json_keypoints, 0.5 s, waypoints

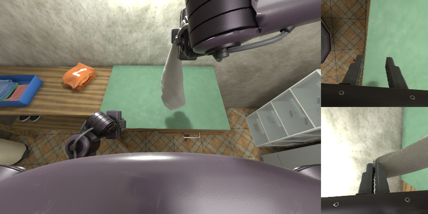R 518 -78 533, 87 0 -50, -50 0 -87, 3. L 339 188 212, 37 1 -93, 93 2 37, 38. Base. Head 0 60. Camera 122 -4 760, 50 0 -87, 0 -100 0
{"right": {"points": [414.2, -77.3, 592.8, 523.7, -77.9, 542.5, 512.4, -77.8, 522.9]}, "left": {"points": [294.0, 186.3, 322.8, 365.7, 188.6, 222.3, 312.3, 187.4, 200.7]}, "base": [0.0, 0.0, 0.000], "head": [-0.001, 1.048]}

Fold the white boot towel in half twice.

{"right": {"points": [411.9, -73.1, 594.3, 521.0, -73.8, 543.4, 511.1, -73.8, 526.0]}, "left": {"points": [292.2, 188.7, 322.9, 363.7, 190.6, 222.3, 310.2, 189.4, 200.8]}, "base": [-0.2, 0.3, 0.000], "head": [0.000, 1.047]}
